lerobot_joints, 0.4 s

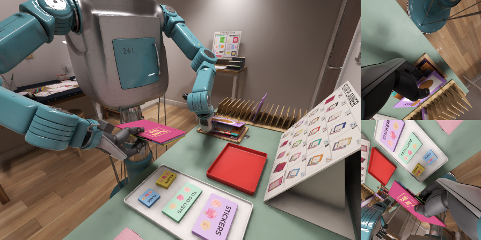R joints 41 58 -56 87 120 -71 87, 399 -205 169, -19 98 0, 0 0 -100, 12, tips 15 39 124, 21 67 125, 4 67 125. L joints 57 4 -87 61 43 -114 -19, 388 182 73, -19 97 -18, -3 18 98, 21, tips 15 -29 124, 21 -65 126, 4 -65 125. Torso joints 388. Base. Camera 794 -447 427, -63 64 -44, 72 69 -2
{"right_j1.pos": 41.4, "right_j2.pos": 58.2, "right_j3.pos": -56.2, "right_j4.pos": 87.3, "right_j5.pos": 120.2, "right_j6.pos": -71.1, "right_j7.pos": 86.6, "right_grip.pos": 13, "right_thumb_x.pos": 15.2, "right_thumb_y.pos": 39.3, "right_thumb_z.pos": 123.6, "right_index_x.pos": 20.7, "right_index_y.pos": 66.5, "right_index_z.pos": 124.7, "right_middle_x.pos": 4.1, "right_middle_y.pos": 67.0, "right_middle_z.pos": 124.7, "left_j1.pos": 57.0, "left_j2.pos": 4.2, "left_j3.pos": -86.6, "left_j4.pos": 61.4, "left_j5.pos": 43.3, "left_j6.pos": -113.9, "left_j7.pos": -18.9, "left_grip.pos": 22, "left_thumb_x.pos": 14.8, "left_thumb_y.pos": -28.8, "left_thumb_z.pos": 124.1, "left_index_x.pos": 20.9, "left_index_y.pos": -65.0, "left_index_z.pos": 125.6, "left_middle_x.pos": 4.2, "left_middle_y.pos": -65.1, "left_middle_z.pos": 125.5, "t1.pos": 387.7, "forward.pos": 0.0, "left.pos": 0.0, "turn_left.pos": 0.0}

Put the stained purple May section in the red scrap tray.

{"right_j1.pos": 41.3, "right_j2.pos": 58.2, "right_j3.pos": -56.1, "right_j4.pos": 87.2, "right_j5.pos": 120.3, "right_j6.pos": -71.1, "right_j7.pos": 86.5, "right_grip.pos": 0, "right_thumb_x.pos": 17.2, "right_thumb_y.pos": 55.5, "right_thumb_z.pos": 117.0, "right_index_x.pos": 20.3, "right_index_y.pos": 55.8, "right_index_z.pos": 121.6, "right_middle_x.pos": 4.0, "right_middle_y.pos": 61.6, "right_middle_z.pos": 123.2, "left_j1.pos": 57.6, "left_j2.pos": 4.3, "left_j3.pos": -87.9, "left_j4.pos": 61.4, "left_j5.pos": 44.7, "left_j6.pos": -113.6, "left_j7.pos": -18.5, "left_grip.pos": 22, "left_thumb_x.pos": 14.6, "left_thumb_y.pos": -29.1, "left_thumb_z.pos": 124.2, "left_index_x.pos": 20.8, "left_index_y.pos": -64.4, "left_index_z.pos": 125.5, "left_middle_x.pos": 4.4, "left_middle_y.pos": -64.1, "left_middle_z.pos": 124.6, "t1.pos": 387.9, "forward.pos": 0.0, "left.pos": 0.0, "turn_left.pos": 0.0}
